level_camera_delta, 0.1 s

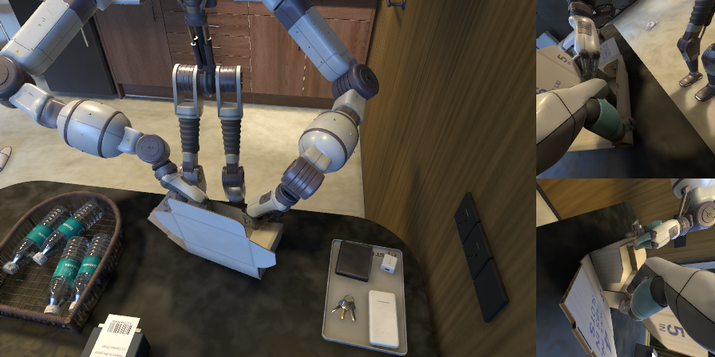R -228 849 656, -11 77 -63, 98 -1 -18, 0, tips 23 49 153, 25 66 154, 9 56 78. L -1 871 686, 12 99 -1, 99 -12 -9, 0, tips 34 -56 148, 23 -80 154, 9 -56 79. Base. Camera 910, 0 70 72, 100 0 0

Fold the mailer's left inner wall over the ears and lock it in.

R498502498500500501500t507523491i504477489m500500500 L501511502501503498501t492482491i505529489m500500500 B500500500
